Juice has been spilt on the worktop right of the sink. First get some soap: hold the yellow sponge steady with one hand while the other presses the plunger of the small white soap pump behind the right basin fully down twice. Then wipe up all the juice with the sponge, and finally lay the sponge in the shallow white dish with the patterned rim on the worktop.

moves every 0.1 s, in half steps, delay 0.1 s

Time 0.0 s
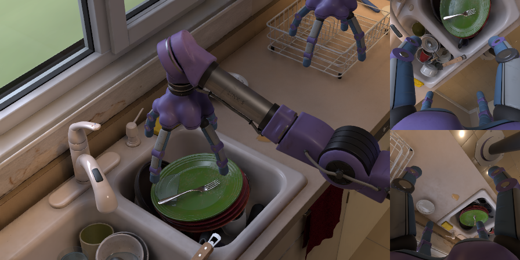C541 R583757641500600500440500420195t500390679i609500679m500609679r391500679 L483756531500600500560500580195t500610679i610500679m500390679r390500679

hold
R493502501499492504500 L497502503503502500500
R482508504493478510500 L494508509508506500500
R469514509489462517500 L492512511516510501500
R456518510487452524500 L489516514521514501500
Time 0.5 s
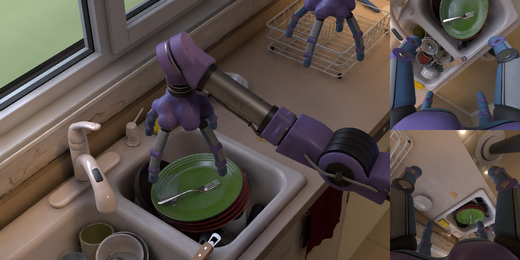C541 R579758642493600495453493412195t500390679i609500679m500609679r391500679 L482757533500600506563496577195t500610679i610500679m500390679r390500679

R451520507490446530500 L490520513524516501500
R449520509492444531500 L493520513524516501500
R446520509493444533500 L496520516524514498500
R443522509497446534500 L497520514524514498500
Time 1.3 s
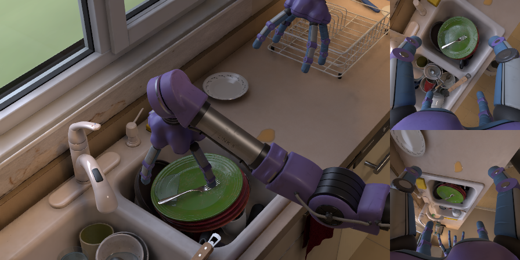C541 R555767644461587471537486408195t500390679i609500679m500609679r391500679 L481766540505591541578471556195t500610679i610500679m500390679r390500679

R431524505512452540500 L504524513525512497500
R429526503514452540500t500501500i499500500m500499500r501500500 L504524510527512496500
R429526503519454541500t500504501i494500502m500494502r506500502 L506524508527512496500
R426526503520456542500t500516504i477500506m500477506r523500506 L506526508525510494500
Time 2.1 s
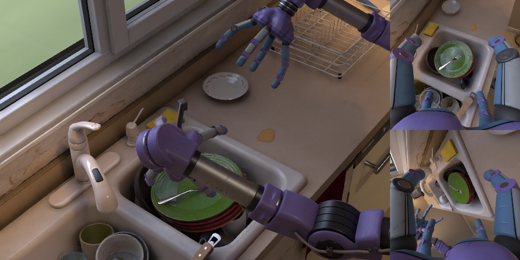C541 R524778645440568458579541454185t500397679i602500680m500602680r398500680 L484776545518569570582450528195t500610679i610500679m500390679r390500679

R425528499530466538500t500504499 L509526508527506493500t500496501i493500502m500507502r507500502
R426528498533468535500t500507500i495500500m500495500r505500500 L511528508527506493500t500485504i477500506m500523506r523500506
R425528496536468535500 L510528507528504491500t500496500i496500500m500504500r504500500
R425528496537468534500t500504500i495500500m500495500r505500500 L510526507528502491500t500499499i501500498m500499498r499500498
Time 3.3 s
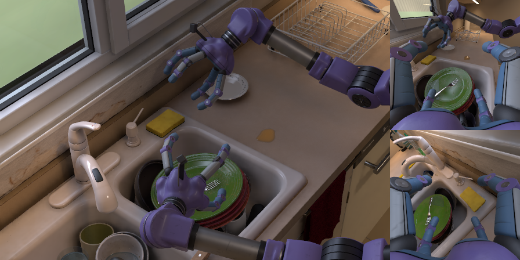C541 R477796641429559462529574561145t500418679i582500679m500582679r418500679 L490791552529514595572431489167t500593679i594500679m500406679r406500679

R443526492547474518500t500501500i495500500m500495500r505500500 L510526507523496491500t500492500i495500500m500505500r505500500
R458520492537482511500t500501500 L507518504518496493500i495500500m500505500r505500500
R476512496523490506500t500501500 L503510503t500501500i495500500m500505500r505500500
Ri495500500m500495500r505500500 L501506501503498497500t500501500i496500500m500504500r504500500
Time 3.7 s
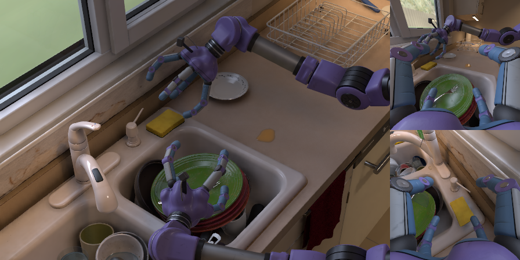C541 R467800639429562467511556582137t500421679i578500679m500578679r422500679 L492794553526500597569430482155t500586679i588500679m500412679r412500679

R500502503503500500500t500511500i482500499m500482499r518500499 Lt500499500
Rt500504500i492500500m500492500r508500500 L501500501500500500500t500499500i495500500m500505500r505500500
Rt500499500i505500500m500505500r495500500 Lt500492501i485500501m500515501r515500501
Ri511500500m500511500r489500500 Lt500500501i498500500m500502500r502500500
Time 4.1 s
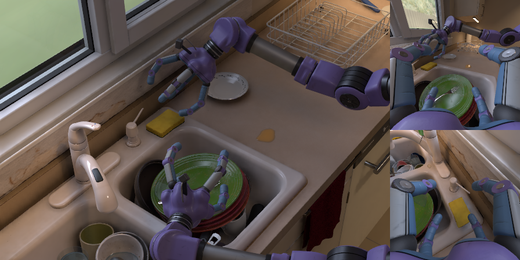C541 R467800639429562468511555583123t500426679i569500679m500569679r431500679 L492794553526500597569429482147t500585679i582500679m500418679r418500679

R500500500 Lt500500499i504500500m500496500r496500500
Lt500503499
R494506503t500499500r498500500 Lt500500499i499500500m500501500r501500500
R484518507499502501500i501500500m500501500 Lt500494501i488500500m500512500r512500500
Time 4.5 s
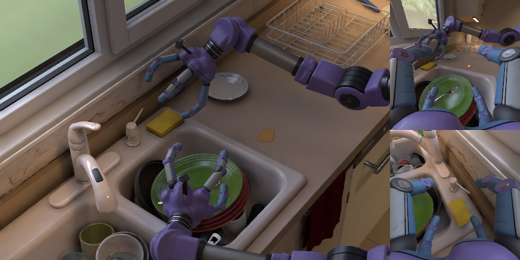C541 R467801639429562468511555582134t500423679i577500679m500577679r423500679 L492794553526500597569429482150t500585679i584500679m500416679r416500679

R473532510 Lt500493500i496500500m500504500r504500500
R466544514500504503500 Lt500493500i496500500m500504500r504500500
R466550514 Lt500486499i485500499m500515499r515500499
R475550511500504500500 Lt500499500i497500500m500503500r503500500
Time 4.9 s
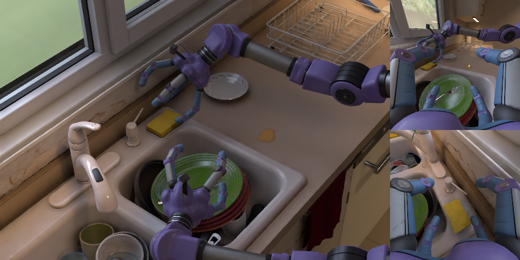C541 R461809642427561469512556582135t500423679i577500679m500577679r422500679 L492794553526500597569429482130t500575679i575500679m500426679r426500679

R484546507 Lt500501500i497500500m500503500r503500500
R494544503 Lt500500501
R501536499 Lt500496500i497500500m500503500r503500500
R508524494 Lt500495500
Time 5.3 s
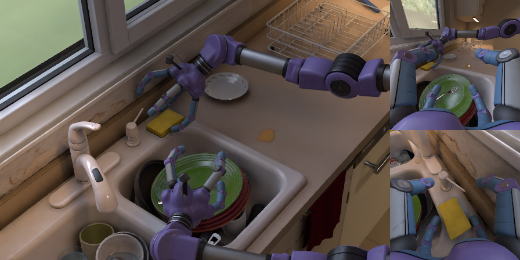C541 R459818643427561469513556582135t500423679i577500679m500577679r422500679 L492794553526500597568429482124t500573679i571500679m500429679r429500679

R514512489 Lt500495500i495500500m500505500r505500500
R513504487 Lt500495500i495500500m500505500r505500500
R510502490 Lt500495500
Li496500499m500504499r504500499
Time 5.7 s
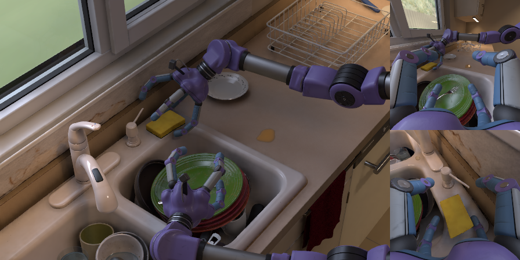C541 R461819640427561470513556582135t500423679i577500679m501577679r422500679 L492794553526500597568429482113t500567679i566500679m500434679r434500679

R501502499 Lt500489498i484500497m500516497r516500497
Rm498501500 Lt500496499i494500499m500506499r506500499
Lt500501500i503500501m500497501r497500501
Rm497502500
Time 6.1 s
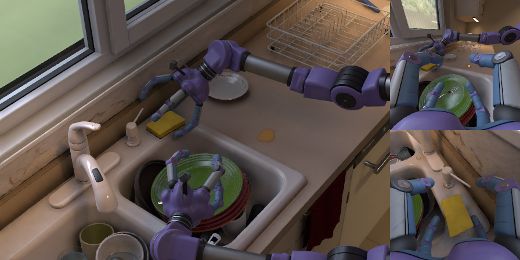C541 R461820640427561470513556582135t500423679i577500679m501577679r422500679 L492794553526500597569429482100t500561678i558500678m500442678r442500678

Lt500503501
R499504501t500502500i497500500m498497500r503500500 Lt500498500i496500500m500504500r504500500
R499508507t500512499i483500499m499482499r517500499 Lt500491499i486500498m500514498r514500498
R500512508t500522498i469500496m499469496r531500496 Lt500495500i495500500m500505500r505500500
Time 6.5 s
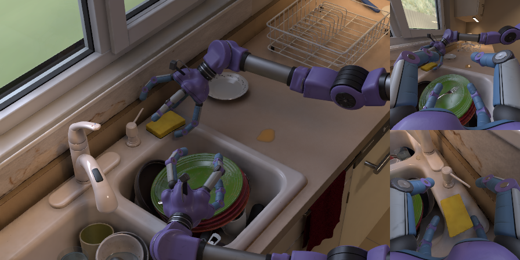C541 R461820641427561470513556582127t500426679i573500679m501572678r426500679 L492794553526500597569429482100t500561679i559500679m500441679r441500679

R501510510t500533494i455500489m499455489r545500489 Lt500499500
R501506507t500530493i461500489m500462489r539500489 Lt500492499i490500498m500510498r510500498
R501504504t500491502i516500504m499516504r485502503 Lt500498500i498500500m500502500r502500500
R503506503t500484505i526500508r474504507 Lt500496500i496500500m500504500r504500500
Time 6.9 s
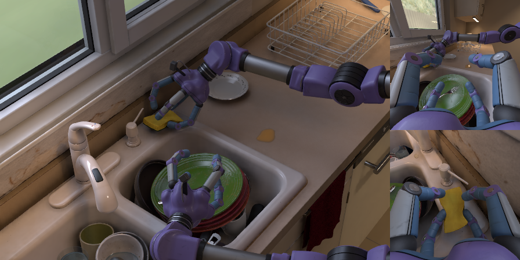C541 R462822642427561470513556582063t500456674i534500671m503539673r461496673 L492794553526500597568429482085t500554678i551500678m500449678r449500678

R503506503m496532507r469505507 Lt500497501i500500501m500500501r500500501
R504506501t500501501i505500502m497513503r488504503 Li496500501m500504501r504500501
R506510503m496508502r503501500 Lt500496500
R506512503r510499499 Lt500495500i496500500m500504500r504500500
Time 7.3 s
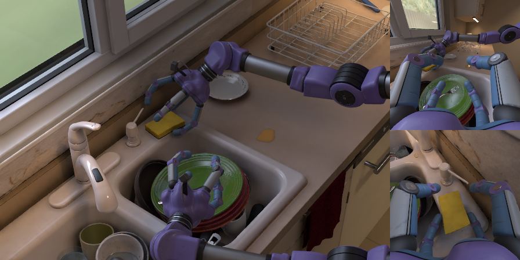C541 R462822643427561470513556582097t500443679i558500679m502559679r433502680 L492794553526500597569429482081t500551679i549500679m500451679r451500679

Ri498500500m495507501r510498499 L500502500t500493498i491500497m500509497r509500497
Rm494507501r507499499 Lt500498500i499500500m500501500r501500500
Rt500503500i496500500m495501501r505500499 Lt500496499i492500498m500508498r508500498
Rt500504500i495500500m497495500r506501500 Lt500500501i502500501m500498501r498500501
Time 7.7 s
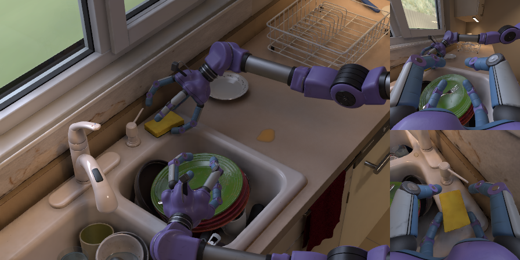C541 R462822643427561470512556582094t500444679i556500679m503558679r443499679 L492794553526500597569429482071t500546678i544500678m500456678r456500678

Rm497494500 Lt500497500i495500499m500505499r505500499
Ri497500499m497496499r503501499 Lt500501501i504500501m500496501r496500501
R501504499t500508498i488500497m497487497r512501497 Li503500501m500497501r497500501
Rt500501500i500500499m496498499r503501499
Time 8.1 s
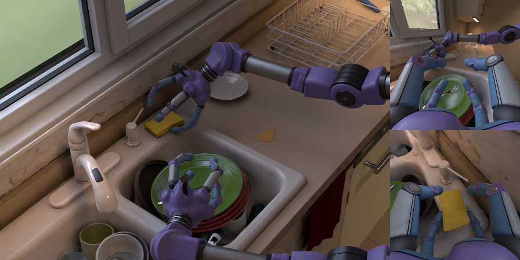C541 R463823643427561470513556582083t500449678i550500678m503552679r447499678 L492794553526500597569429482070t500545679i544500678m500456678r456500678

Ri502500500m496500500r502501500
R501494501t500496501i506500502
R504490501i503500501
R507486504m497501500r502502500
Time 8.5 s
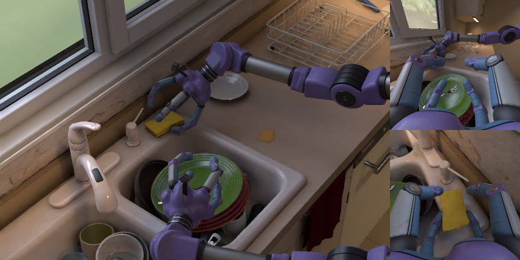C541 R463823643427561470513556582084t500449679i552500679m500553679r447499679 L492794553526500597568429482071t500546679i545500679m500455679r455500679

R507482504
R504486501m498499500
Rr503502500
Rm499497500
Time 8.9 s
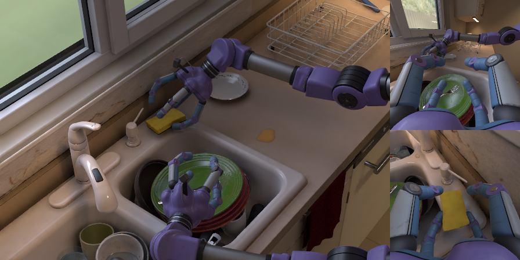C541 R464820643427561470513556582086t500448679i552500679m499554679r447499679 L492794553526500597569429482071t500546679i545500679m500455679r455500679

hold
Rm499496500r503502500
Rr502503500
R504494499 L500502503
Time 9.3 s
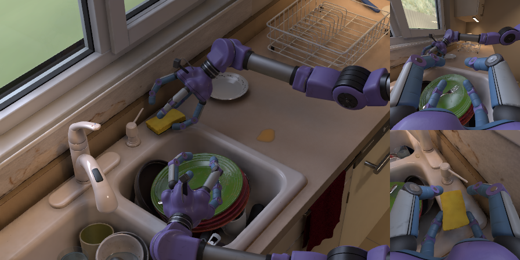C541 R464820643427561470513556582085t500448679i552500679m499553679r448500680 L492794553526500597568429482071t500546679i545500679m500455679r455500679

R514480494500496500500m499496499r502503499 L500506508
R527464487500492500500 L500508511500498500500
R538450479500486500500r503502499 L501510513500496500500
R545446463500482500500m499497499 L501510513
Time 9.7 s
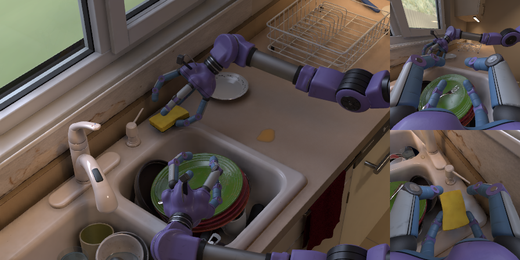C541 R469813641429561466509556582084t500448679i552500679m500552679r448501679 L492796555525500597569429483071t500546679i546500679m500455679r455500679

R546450445500476500500r503501499 L501512513500498500500
R545462426500472500500 L500510514500496500500
R542470415499470499500m500497500 L501512513
R539476409499470499500 L501510513
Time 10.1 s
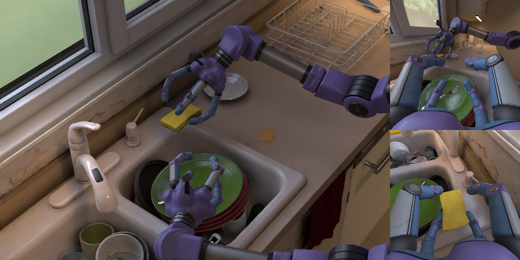C541 R479805626436562455494555583083t500448679i552500679m500551679r449500679 L492798558523500597569429484072t500546679i546500679m500455679r455500679

R538478408497470500500 L499510513500498500500
R539478406497470500500 L499510513500496500500
R538478408499468499500m498498499r502501499 L500512511500496500500
R538478408499468499500 L500512511500496500500
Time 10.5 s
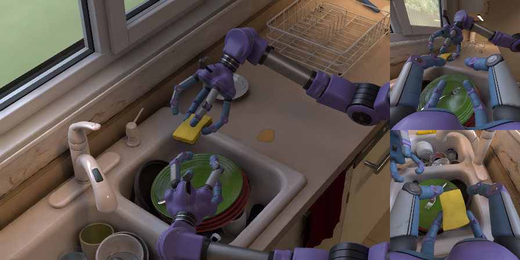C541 R488800607446562443478555580083t500448679i552500679m501551679r449500679 L492801560521500598569429485072t500546679i546500679m500455679r455500679

R538478405499468499500 L501512513
R536480415499472499500 L501512513500496500500
R528484432499476499500 L500512514
R518490453499484499500m498499500r501502500 L500510511
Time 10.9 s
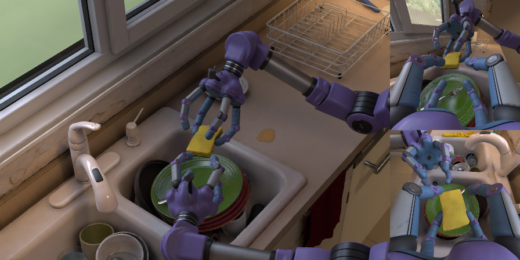C541 R495796589458562433463555575083t500448679i552500679m501551679r449500678 L492803563519500598570429487072t500546679i546500679m500455679r455500679

R508494477
hold
R500500500499498501500
hold
